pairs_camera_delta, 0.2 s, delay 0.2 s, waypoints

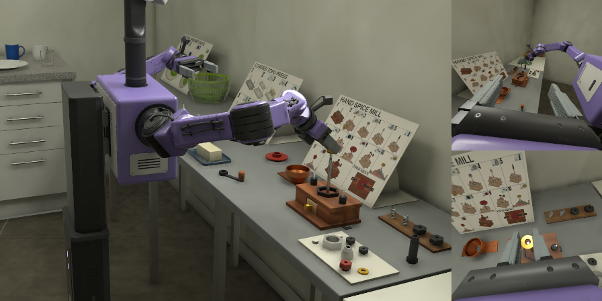R 319 -12 1825, 66 54 52, 43 30 -85, 26. L -80 -284 2192, 63 33 -70, -78 24 -58, 94. Base. Camera 784, 3 -95 -32

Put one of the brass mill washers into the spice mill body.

R: position x=-1 y=+35 z=+11 grip=-26 | L: position x=+0 y=+0 z=+0 | base forward=+0 left=+0 turn_left=+0.0
